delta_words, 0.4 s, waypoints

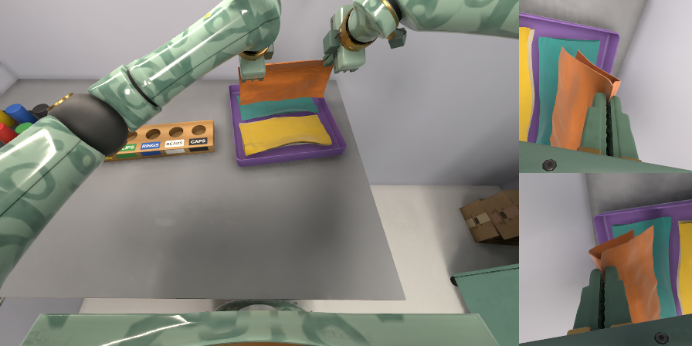R 174 288 522, -8 77 64, 12 64 -76, 2. L -29 288 490, -10 76 64, -11 -65 75, 2. Base. Head 0 57. Camera 1266, 0 84 54, 100 0 0

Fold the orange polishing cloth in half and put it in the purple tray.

R left 12 down 1 away 24 tipaway 4 ccw 1 tipleft 1 close 2 L left 12 down 2 away 22 tipaway 4 ccw 1 tipleft 1 close 2 B500499500 E497499
